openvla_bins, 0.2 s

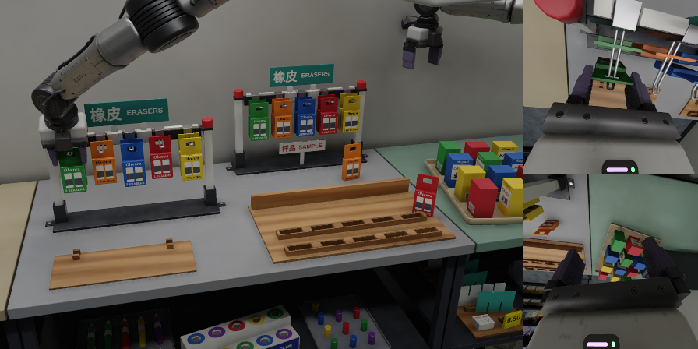R 473 -334 1697, -1 90 43, 85 -22 48, 94. L -436 -43 1299, -8 70 71, 97 -10 21, 52. Base. Camera 1583, 0 -90 -43

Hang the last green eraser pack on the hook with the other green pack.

128 128 128 128 128 128 255 126 128 135 128 128 128 127 128 128 128
